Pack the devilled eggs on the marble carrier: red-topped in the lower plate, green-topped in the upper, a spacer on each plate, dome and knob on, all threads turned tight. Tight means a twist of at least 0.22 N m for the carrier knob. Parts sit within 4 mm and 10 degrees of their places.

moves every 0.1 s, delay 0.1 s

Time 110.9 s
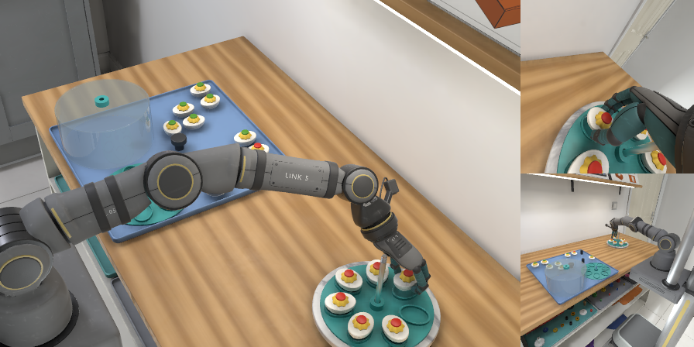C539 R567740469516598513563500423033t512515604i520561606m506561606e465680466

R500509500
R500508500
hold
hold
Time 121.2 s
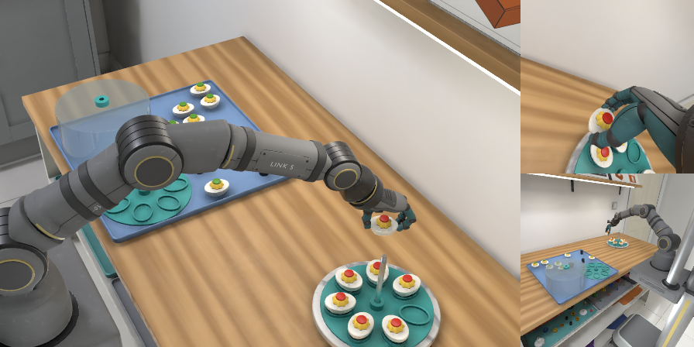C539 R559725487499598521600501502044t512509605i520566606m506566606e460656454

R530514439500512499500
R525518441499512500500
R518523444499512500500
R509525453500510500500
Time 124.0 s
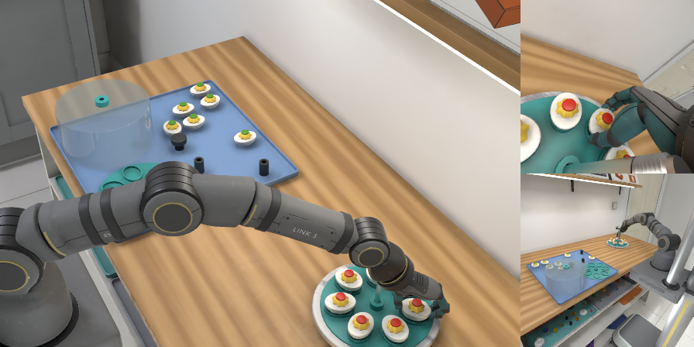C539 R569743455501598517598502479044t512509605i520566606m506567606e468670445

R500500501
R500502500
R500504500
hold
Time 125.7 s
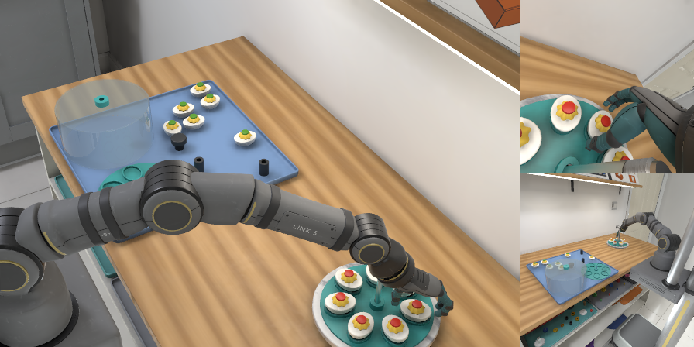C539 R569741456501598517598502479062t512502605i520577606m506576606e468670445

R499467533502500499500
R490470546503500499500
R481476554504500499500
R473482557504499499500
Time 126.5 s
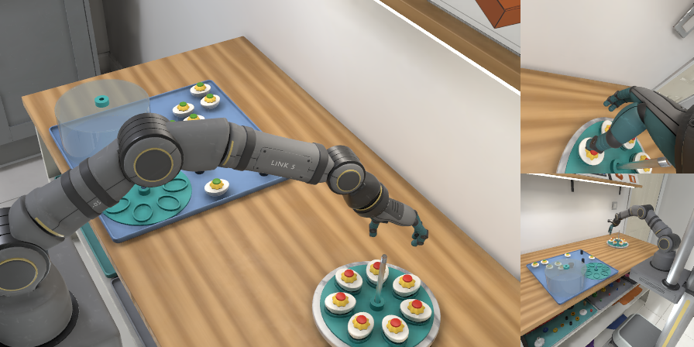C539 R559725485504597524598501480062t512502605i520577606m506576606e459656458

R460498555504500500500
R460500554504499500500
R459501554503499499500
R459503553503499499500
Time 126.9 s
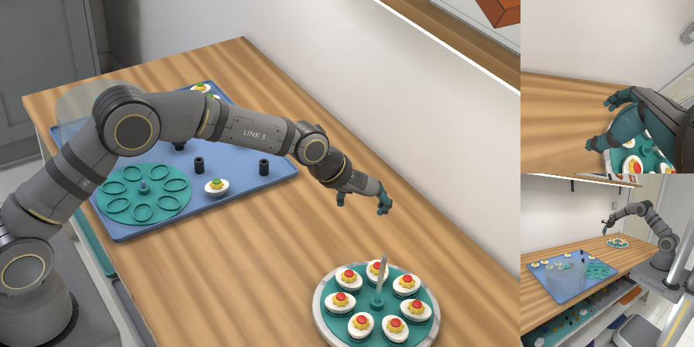C539 R546724504504596528598501481062t512502605i520577606m506576606e449650467

R458504553503500499500
R457505552504500499500
R457507552504499499500
R457509551504499499500
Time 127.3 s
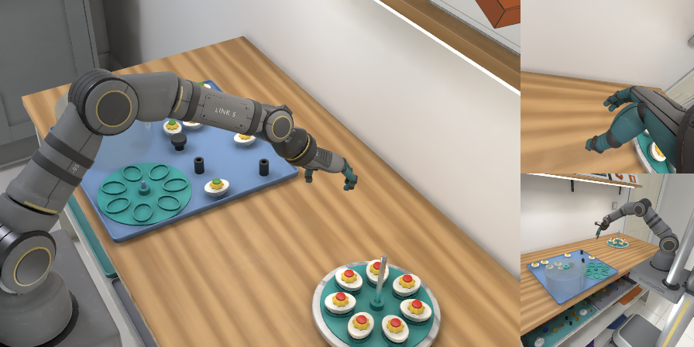C539 R531725522505595532598501481062t512502605i520577606m506576606e439649477

R458510551504499500500
R457512551504500500500
R458514550504500499500
R460517546504500499500
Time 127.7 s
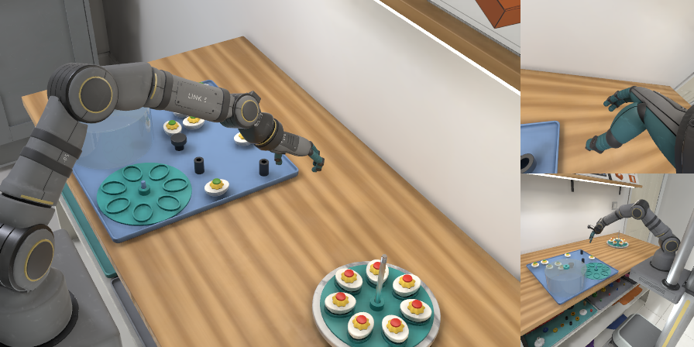C539 R517729540506593536598501482062t512502605i520577606m506576606e430651485

R464520541504499499500
R472522531
R480522522502499499500
R490515511
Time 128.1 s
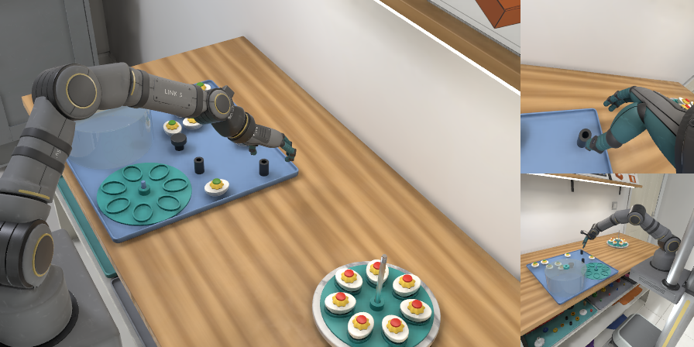C539 R504735555507591540598501483062t512502605i520577606m506576606e421657493

R496508505
R499502501
hold
hold
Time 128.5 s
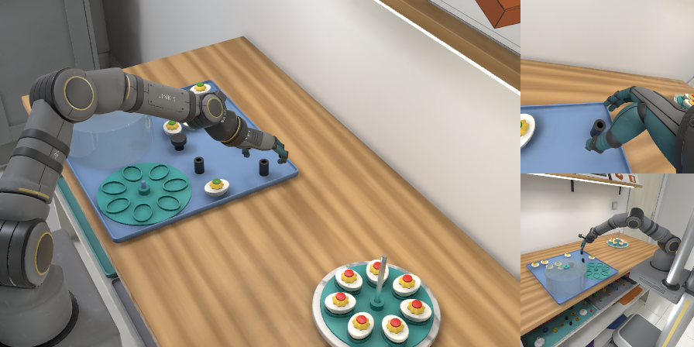C539 R501739558507591541599500483062t512502605i520577606m506576606e420661495

hold
hold
hold
R501499498
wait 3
R501505499t500502500i500499500m500497500
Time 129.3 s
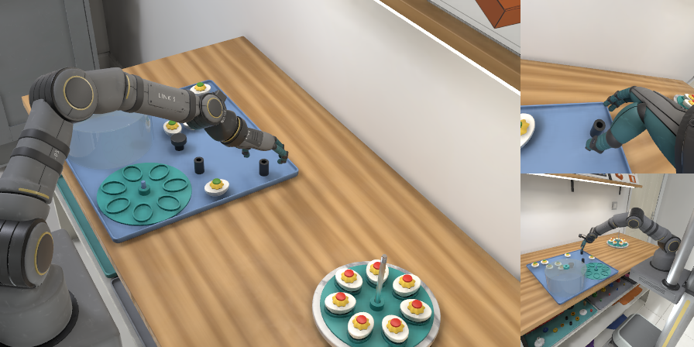C539 R501739558507591541599500483062t512502605i520577606m506576606e419660495

R501510499501500500500t500507500i500493500m500492500
R501514499t500511500i500490500m500488500
R501515499t500510500i500490500m500489500
R501515499t500509500i500495500m500494500
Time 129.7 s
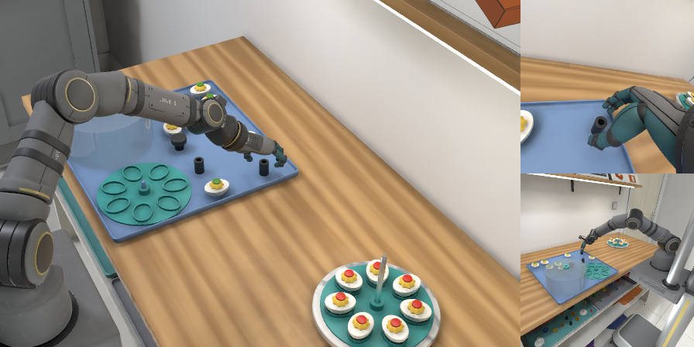C539 R502743558507591542599500483046t512510605i520569606m506567606e420662496

R501514499t500503500i500495500m500497500
Rt500503500
Ri499497499m500498499
R500501499m500499500
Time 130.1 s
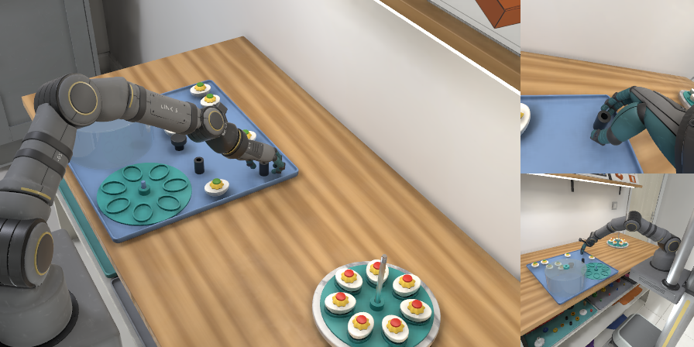C539 R502747558507591542599500483035t512515605i520563606m506562606e420665497

hold
Rm500501500
hold
Rt500506500i501497501m500495500
Rm500495500
Rt500506500i500496500m500495500
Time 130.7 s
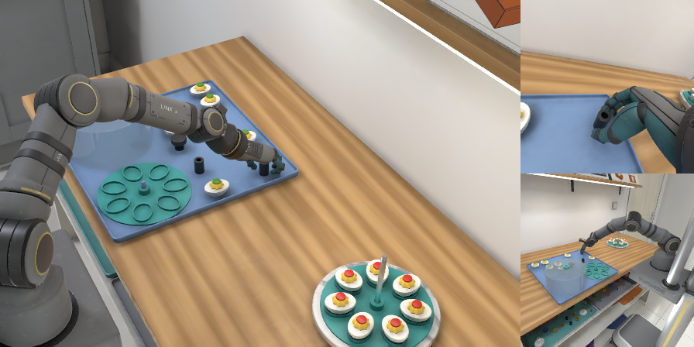C539 R502747557507591542599500483029t512519605i520560605m506560605e420665497

Rt500506500i500494500m500495500
Ri500494500m500495500
Rt500505500i500494500m500495500
Rt500501500i500493500m500500499
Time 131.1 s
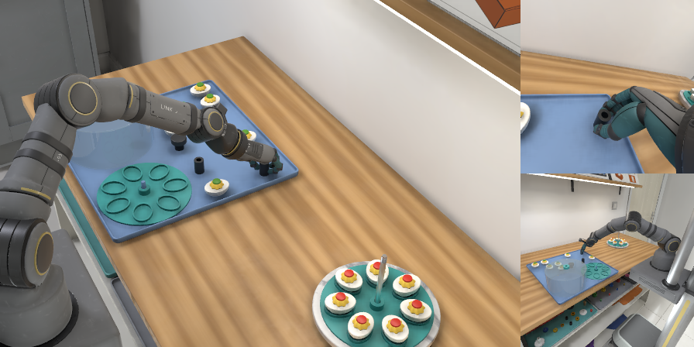C539 R502747557507591542599500483018t513524605i520554606m506554606e420665497

Rt500505499i499498499m500498499
Rt501510497i499497498m500496498
Rt501513496i499496498m500495498
R501497499t501511497
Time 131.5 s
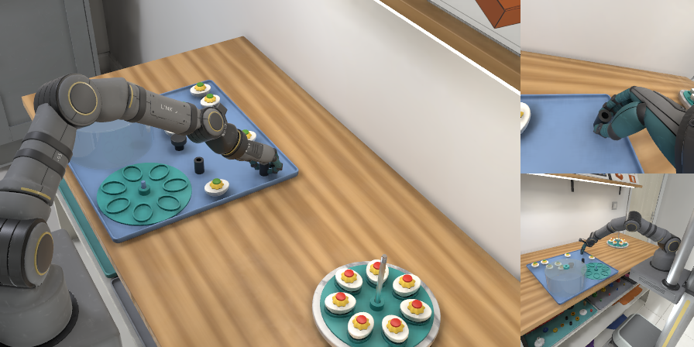C539 R502747557507591542599500483015t513526605i520553605m506554605e420665497

R501491499i499495499m499494498
R502482498
R503471495
R507463487500499500500
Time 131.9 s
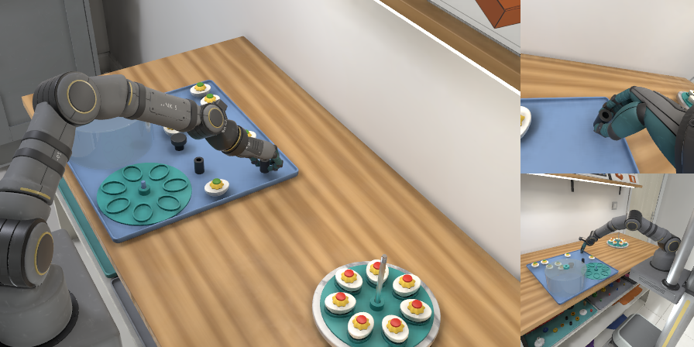C539 R502744557507591542599500483015t513526605i520553606m505554605e420663497

R513458475
R520458463500498500500
R524461454500497501500
R527465449t501512496i499494498m500494498
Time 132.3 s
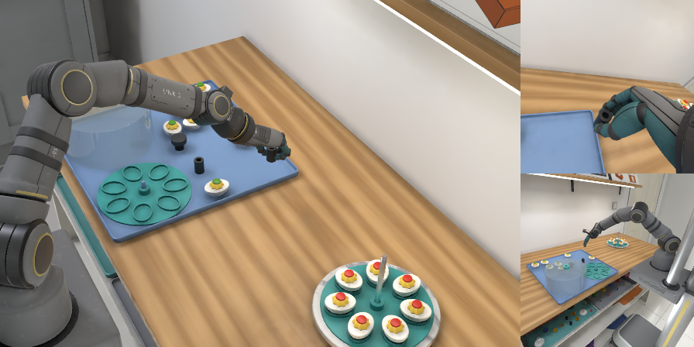C539 R506730549507590542599500485015t513526605i520553606m505554605e421653490

R528469446500497500500t501514496i499493498m500493498
R529471445500497500500
R529474444500497500500
R530476443t501514495
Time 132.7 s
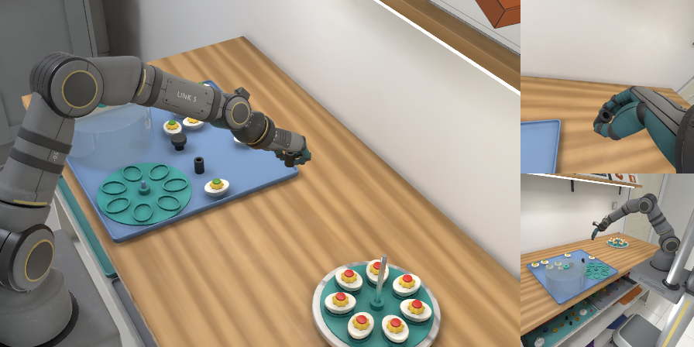C539 R516720531505591542599500488014t513526605i520553606m505554605e428642477

R530478443500498500500
R530479442500497500500
R530480442500497500500
R531481441500497500500
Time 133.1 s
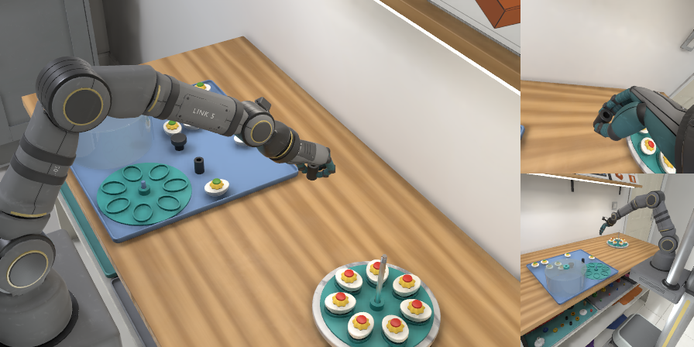C539 R526712512504591542600500491014t513527604i520553606m505554606e434636462

R531483441500497500500
R531486440
R531487440500497500500
R531489440500497500500
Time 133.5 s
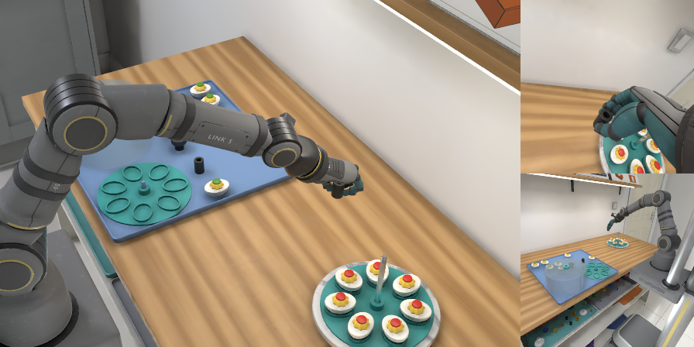C539 R536707492503591542600500494014t513527604i520553606m505554606e440636448

R532491440500497500500e519511465
R531496441500497500500
R529500444500497500500
R524506453
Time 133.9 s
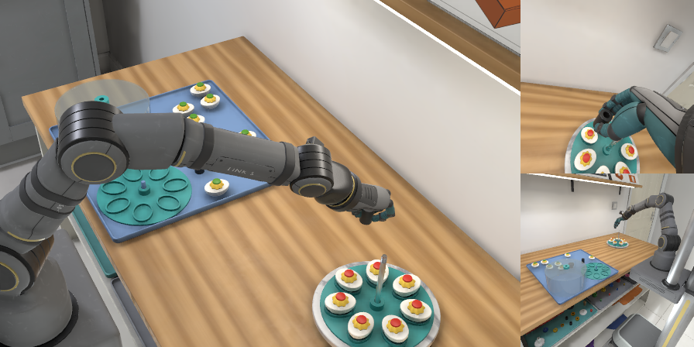C539 R547704472501591542600500498014t513527604i520553606m505554606e446639437

R518512465501498500500t500513496i499492498m500492497
R511513478
R506509489
hold
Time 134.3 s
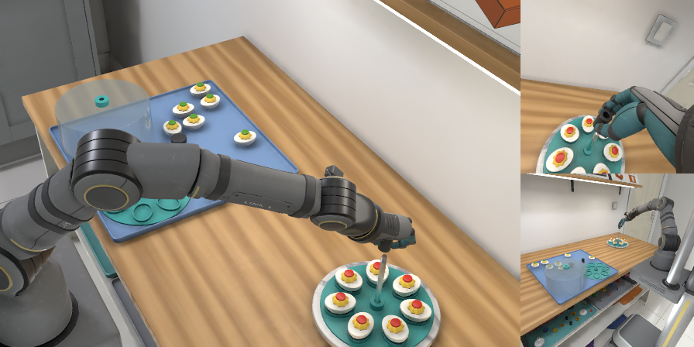C539 R552708461499590543600501500014t512526604i521552606m505554606e451644429

hold
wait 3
R500500501
R499501501
hold
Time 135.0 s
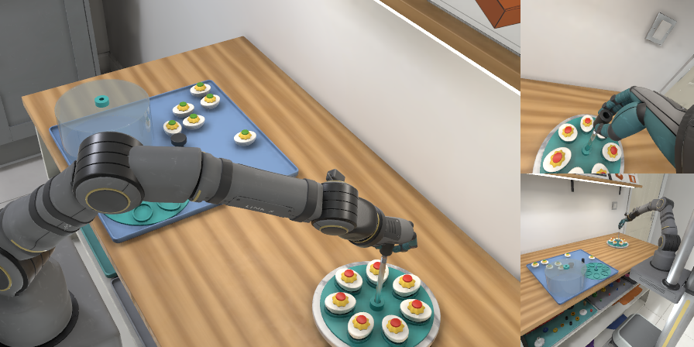C539 R553708460500590543600500500014t512526604i521552606m505554606e452645429

hold
hold
R500499501499500500500
R500501502495500498500
R499503502491500497500
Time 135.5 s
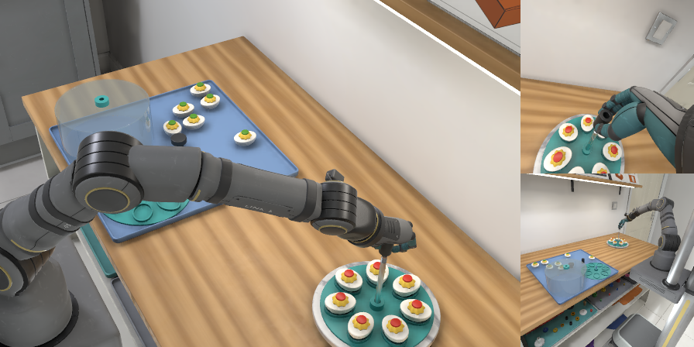C539 R552709460500591542600500500014t512526604i521552606m505554606e452645429

R499505502491500497500t502513496i498493497
R500505501
R500506500
R501506499
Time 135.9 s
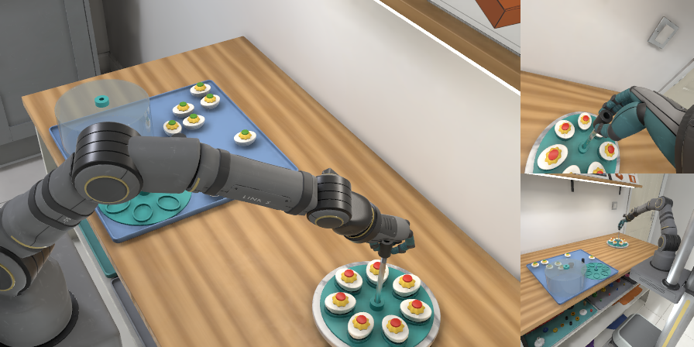C539 R552710461502594534600497500014t512526604i520552605m505553606e451644432

R500506500
R500506500
R500506500
R500506500
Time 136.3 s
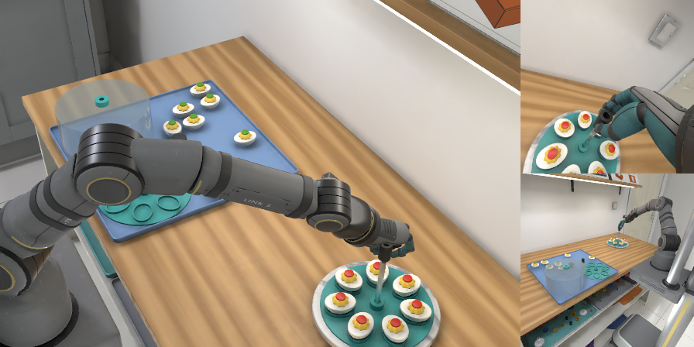C539 R552713461503594534600497500014t512526604i520552605m505553606e452644432

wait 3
R500500500
hold
hold
R500508500
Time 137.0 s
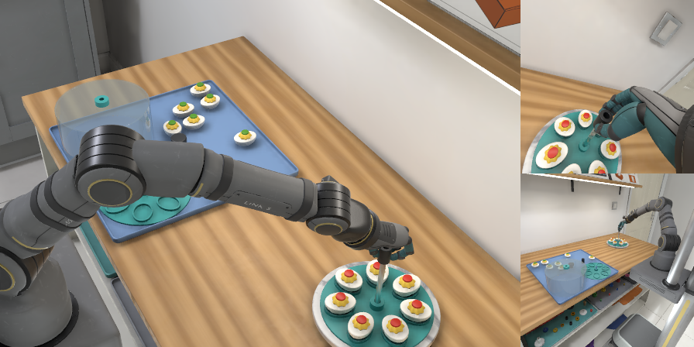C539 R552714461503594534600497500014t512526604i520552605m505553606e452645432

R500517500
R500527500
R501532500
R500535501
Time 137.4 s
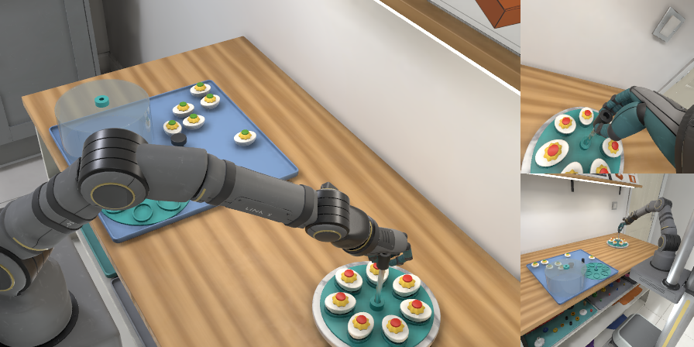C539 R552719461503594534600497500014t512526604i520552605m505553605e453646431

R500536501
R500536500
R500535500
R500530500
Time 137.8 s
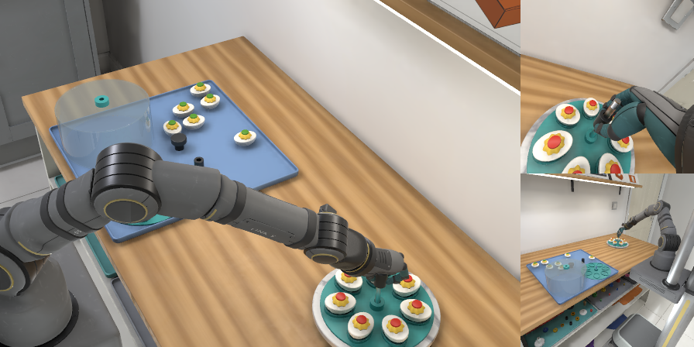C539 R552731461502594534600497500014t512526604i520552605m505553605e457651429

R500524500
R500515500
hold
hold
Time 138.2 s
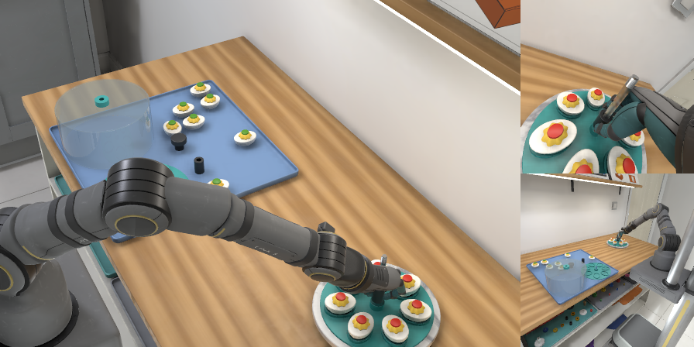C539 R552739461503594534600497500014t512526604i520552605m505553605e460655428

hold
hold
Rt501507498i499497499m500496498
R500500500500499500500t500499500i500499500m500499500
Ri500501500m500501500
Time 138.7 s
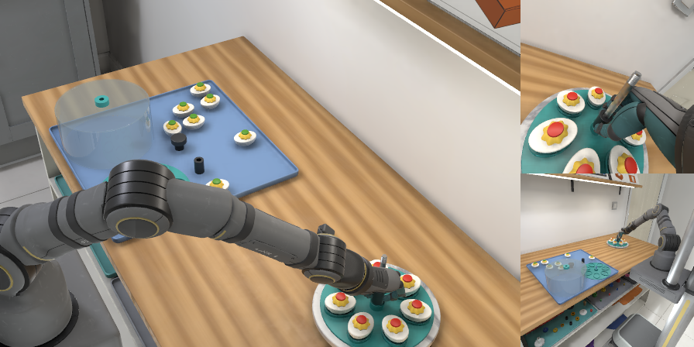C539 R552740461503594534600497500015t512526604i520552605m505553605e460655428

R500499500500500500500t500499500i500502500m500502500
R500494500t500499500i500502500m500503500
R500487500t500498500i500503500m500503500
R500477500t500493500i500508500m500507500
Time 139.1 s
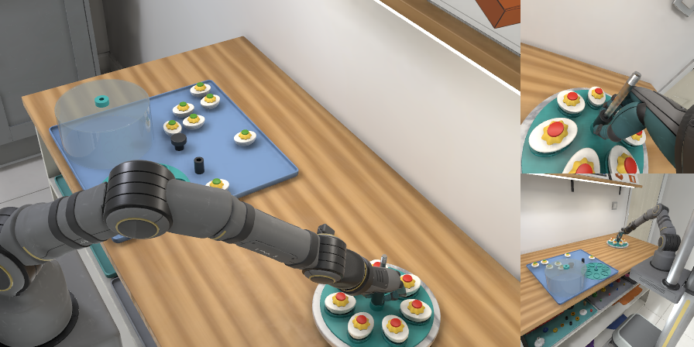C539 R552740461502594534600497501019t512523605i520554605m506556606e460655428

R500468500i500507500
R500457500
R501448500499500501500
R505442499496499501500
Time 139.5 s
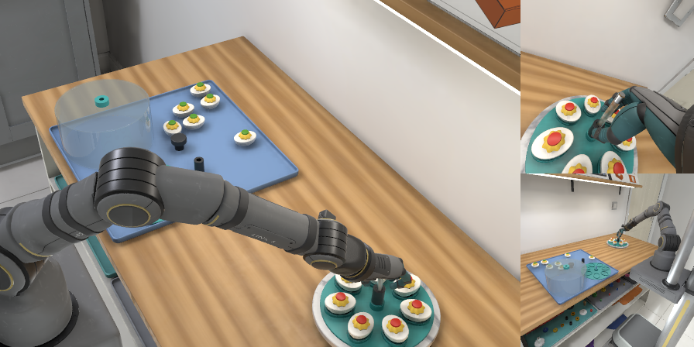C539 R552730461503594534600497500032t512517605i520562605m506562606e457650429

R509440498493498501500
R516443495488497501500
R523448492485496501500
R527461491482495501500
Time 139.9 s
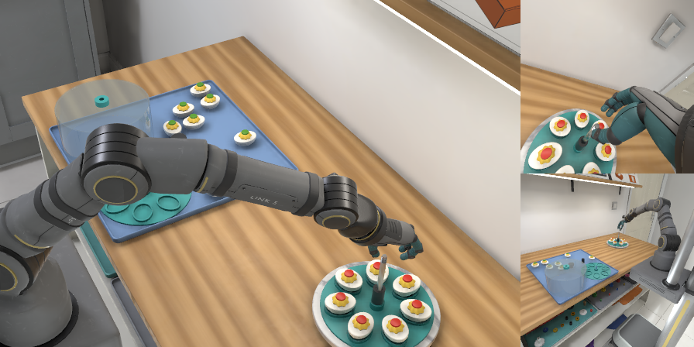C539 R555711460501596528600498503033t512517605i520562605m506563606e453646435

R528475491481495500500
R523492493483496500500
R517504495487497499500
R509507497492498499500
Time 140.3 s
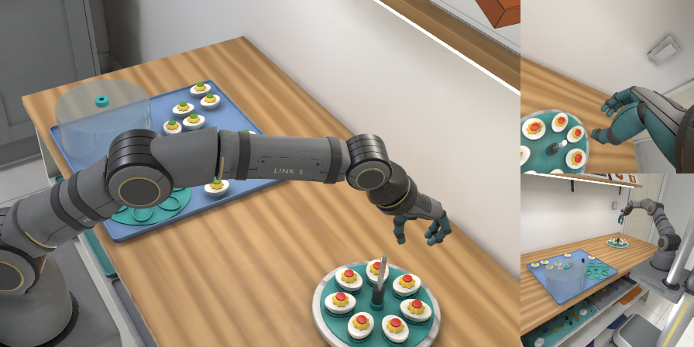C539 R564701456499600507600500508033t512517605i520562605m506563606e460653440

R504505499
hold
hold
hold
